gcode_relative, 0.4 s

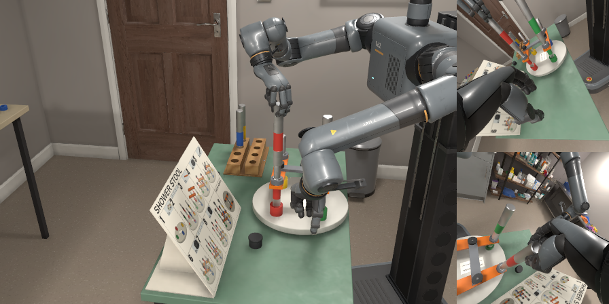R 483 73 390, -1 1 -100, -35 94 1, 19, tips 16 29 123, 25 66 125, 6 63 124, -14 42 57. L 480 401 232, 0 0 -100, -1 100 0, 49, tips 17 -14 124, 26 -79 125, 6 -80 124, -13 -41 67. Base. Camera 801 1314 916, -12 -88 -46, -99 15 -3

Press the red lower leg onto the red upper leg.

T1 G91 G1 X-0.5 Y0.3 Z-9.8 A0.0 B-0.2 C0.0 S4.7
T1 M100 (thumb) 0.2 0.0 1.0
T1 M100 (middle) 0.0 0.9 1.0
T2 G91 G1 X0.0 Y0.0 Z0.0 A0.0 B0.0 C0.0 S48.7
